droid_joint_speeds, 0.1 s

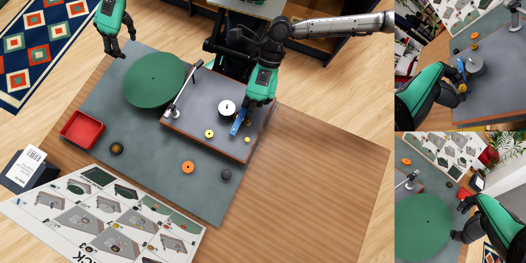R joints 100 75 -73 133 -109 86 -119, 441 -230 1050, 0 -1 -100, 100 -8 0, 50, tips 15 14 124, 24 79 125, 6 79 125, -10 40 66, -22 39 60. L joints 122 61 -117 139 -125 74 -89, 421 153 940, 0 -2 -100, -99 -10 0, 15, tips 14 -31 124, 23 -63 125, 6 -59 125, -10 -40 61, -21 -40 55. Torso joints 231. Base. Camera 745 163 1588, -25 -18 -95, -40 92 -6

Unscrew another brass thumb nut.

[-0.02, 0.01, -0.01, 0.00, -0.02, -0.02, 0.00, 0.48, 0.000, 0.000, 0.000, 0.000, 0.000, 0.000, 0.000, 0.000, 0.000, 0.000, 0.000, 0.000, 0.000, 0.000, 0.000, -0.06, -0.92, 0.09, -0.51, 0.79, 1.08, 2.06, 0.99, 0.000, 0.000, 0.000, 0.000, 0.000, 0.000, 0.000, 0.000, 0.000, 0.000, 0.000, -0.009, -0.003, -0.002, -0.013, 0.007, 0.000, 0.000, 0.00]
